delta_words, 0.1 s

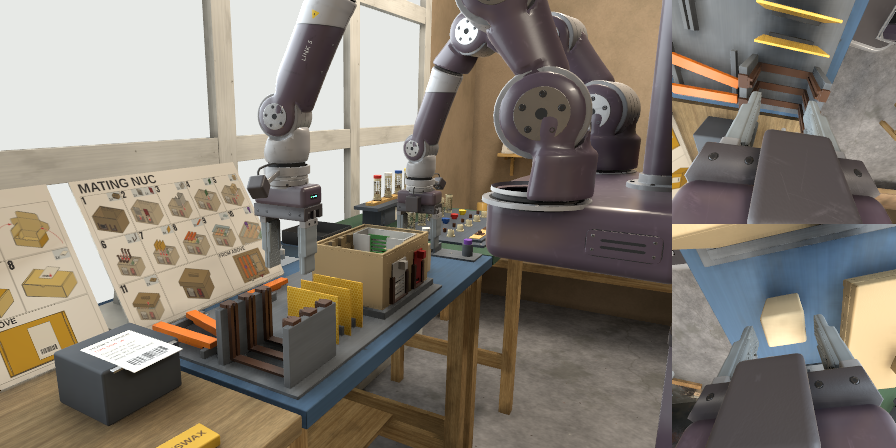R 196 308 1211, 0 100 0, -85 0 53, 72. L -74 229 776, 0 100 1, 85 0 -53, 56. Base. Camera 379, 0 21 98, 100 1 0

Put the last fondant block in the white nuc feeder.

R left 1 down 2 tipaway 0 L right 0 B500500500
